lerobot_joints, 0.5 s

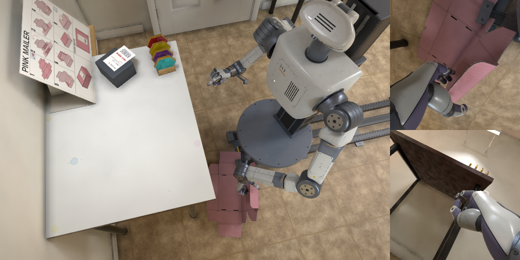R joints -53 19 10 98 9 59 13, 265 -344 495, 92 10 -37, 37 4 93, 0, tips 32 78 94, 29 110 121, 6 40 64, -10 38 58, -22 37 55. L joints 20 26 -67 76 25 -81 5, 316 226 260, -47 67 -58, -46 38 80, 73, tips 15 -8 125, 21 -102 125, 4 -89 125, -12 -89 121, -27 -84 109. Torso joints 407. Camera 717 344 1761, -18 -36 -92, -87 49 -2
{"right_j1.pos": -52.9, "right_j2.pos": 19.0, "right_j3.pos": 9.8, "right_j4.pos": 97.9, "right_j5.pos": 9.4, "right_j6.pos": 58.6, "right_j7.pos": 12.9, "right_grip.pos": 0, "right_thumb_x.pos": 32.4, "right_thumb_y.pos": 77.6, "right_thumb_z.pos": 94.3, "right_index_x.pos": 28.8, "right_index_y.pos": 109.8, "right_index_z.pos": 121.2, "right_middle_x.pos": 5.7, "right_middle_y.pos": 40.1, "right_middle_z.pos": 64.2, "right_ring_x.pos": -10.2, "right_ring_y.pos": 37.9, "right_ring_z.pos": 58.1, "right_little_x.pos": -22.1, "right_little_y.pos": 37.4, "right_little_z.pos": 54.6, "left_j1.pos": 20.3, "left_j2.pos": 25.9, "left_j3.pos": -67.3, "left_j4.pos": 76.1, "left_j5.pos": 25.4, "left_j6.pos": -81.4, "left_j7.pos": 4.7, "left_grip.pos": 76, "left_thumb_x.pos": 15.4, "left_thumb_y.pos": -7.8, "left_thumb_z.pos": 124.6, "left_index_x.pos": 20.6, "left_index_y.pos": -102.0, "left_index_z.pos": 125.4, "left_middle_x.pos": 3.9, "left_middle_y.pos": -88.9, "left_middle_z.pos": 125.1, "left_ring_x.pos": -12.4, "left_ring_y.pos": -88.8, "left_ring_z.pos": 121.4, "left_little_x.pos": -27.3, "left_little_y.pos": -83.8, "left_little_z.pos": 109.4, "t1.pos": 406.6}

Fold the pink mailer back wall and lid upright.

{"right_j1.pos": -52.9, "right_j2.pos": 19.0, "right_j3.pos": 9.8, "right_j4.pos": 97.9, "right_j5.pos": 9.4, "right_j6.pos": 58.6, "right_j7.pos": 12.9, "right_grip.pos": 0, "right_thumb_x.pos": 32.8, "right_thumb_y.pos": 78.0, "right_thumb_z.pos": 94.2, "right_index_x.pos": 28.8, "right_index_y.pos": 109.4, "right_index_z.pos": 121.5, "right_middle_x.pos": 5.6, "right_middle_y.pos": 39.7, "right_middle_z.pos": 64.8, "right_ring_x.pos": -10.3, "right_ring_y.pos": 38.1, "right_ring_z.pos": 58.1, "right_little_x.pos": -21.9, "right_little_y.pos": 37.4, "right_little_z.pos": 54.8, "left_j1.pos": 19.4, "left_j2.pos": 26.4, "left_j3.pos": -67.4, "left_j4.pos": 74.7, "left_j5.pos": 25.1, "left_j6.pos": -79.6, "left_j7.pos": 4.3, "left_grip.pos": 66, "left_thumb_x.pos": 15.4, "left_thumb_y.pos": -13.3, "left_thumb_z.pos": 124.6, "left_index_x.pos": 20.6, "left_index_y.pos": -104.2, "left_index_z.pos": 125.2, "left_middle_x.pos": 3.9, "left_middle_y.pos": -79.2, "left_middle_z.pos": 125.1, "left_ring_x.pos": -12.4, "left_ring_y.pos": -79.1, "left_ring_z.pos": 121.4, "left_little_x.pos": -27.4, "left_little_y.pos": -76.0, "left_little_z.pos": 109.5, "t1.pos": 406.7}
